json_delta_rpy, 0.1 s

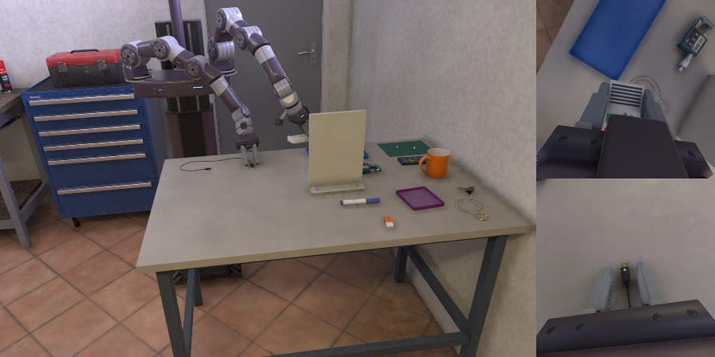R 429 269 818, 70 9 -70, 12 -99 0, 33. L 461 504 928, -5 44 -90, 95 30 10, 49. Base. Camera 1977 160 1522, -89 10 -45, 13 99 -4

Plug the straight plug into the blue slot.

{"right": {"position": {"x": -0.2, "y": 0.9, "z": 0.0}, "rotation": {"roll": -0.4, "pitch": -0.1, "yaw": 0.0}, "grip": 0.00}, "left": {"grip": 0.42}}
